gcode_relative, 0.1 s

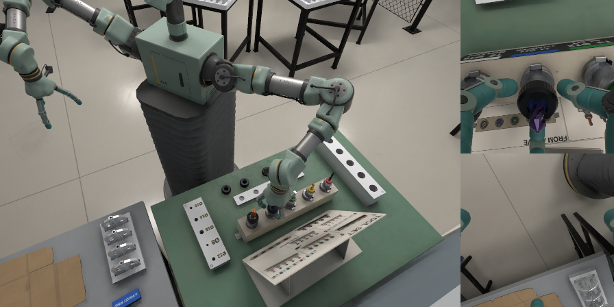R 397 -335 319, 0 0 -100, 0 100 0, 142, tips 0 -82 147, 71 41 147, -71 41 147. L 272 534 136, 0 0 -100, -98 20 0, 48, tips 0 32 147, 28 -16 147, -28 -16 146. Base. Camera 724 598 1044, -52 -28 -80, -49 87 1

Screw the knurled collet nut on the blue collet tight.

T2 G91 G1 X0.0 Y0.0 Z0.0 A0.0 B0.0 C0.0 S43.0
T2 M100 (thumb) 0.0 -4.1 0.0
T2 M100 (index) -4.1 3.1 0.1
T2 M100 (middle) 3.1 2.1 0.1
